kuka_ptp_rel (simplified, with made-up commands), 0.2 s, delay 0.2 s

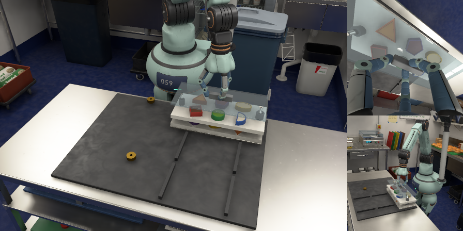R joints -33 17 113 -3 40 -56, 385 255 136, 9 7 -99, -3 100 6, 30, tips 0 -37 146, 14 10 146, -13 8 147. Torso joints 314. Base. Camera 1255 361 711, -76 -23 -61, -29 96 0

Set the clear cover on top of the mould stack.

PTP_REL {A1 -0.02, A2 0.70, A3 0.41, A4 -0.09, A5 -1.11, A6 0.13}
GRIP(15.8)
